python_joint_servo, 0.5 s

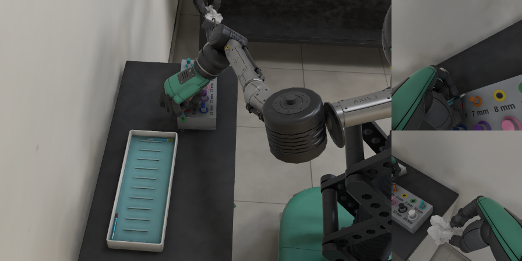R joints 108 72 -120 104 -77 31 -166, 506 -244 119, -9 36 -93, 96 26 1, 8, tips 10 29 125, 24 52 126, 9 52 128, -10 43 56, -22 42 51. L joints 82 22 -99 91 41 -82 98, 535 39 41, -1 2 -100, -94 -35 0, 1, tips 17 -34 106, 19 -57 108, 7 -43 68, -10 -41 60, -22 -40 55. Torso joints 307. Base. Camera 385 897 960, 9 -65 -75, -99 -13 0
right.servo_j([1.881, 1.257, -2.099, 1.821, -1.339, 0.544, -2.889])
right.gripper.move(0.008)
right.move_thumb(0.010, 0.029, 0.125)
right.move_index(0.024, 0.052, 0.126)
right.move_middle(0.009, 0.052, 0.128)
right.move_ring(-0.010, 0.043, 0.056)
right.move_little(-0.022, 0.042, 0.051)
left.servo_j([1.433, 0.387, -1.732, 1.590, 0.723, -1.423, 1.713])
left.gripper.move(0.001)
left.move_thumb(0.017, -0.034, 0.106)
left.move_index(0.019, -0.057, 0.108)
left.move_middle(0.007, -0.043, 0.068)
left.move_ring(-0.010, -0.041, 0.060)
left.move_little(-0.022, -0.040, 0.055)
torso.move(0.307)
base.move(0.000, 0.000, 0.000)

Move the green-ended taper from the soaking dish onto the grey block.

right.servo_j([1.894, 1.233, -2.110, 1.837, -1.404, 0.541, -2.811])
right.gripper.move(0.000)
right.move_thumb(0.016, 0.050, 0.120)
right.move_index(0.022, 0.044, 0.122)
right.move_middle(0.006, 0.040, 0.122)
right.move_ring(-0.010, 0.043, 0.055)
left.servo_j([1.435, 0.388, -1.730, 1.592, 0.726, -1.424, 1.711])
left.gripper.move(0.006)
left.move_thumb(0.017, -0.032, 0.106)
left.move_index(0.018, -0.062, 0.108)
left.move_middle(0.007, -0.043, 0.073)
left.move_ring(-0.010, -0.040, 0.065)
left.move_little(-0.022, -0.040, 0.058)
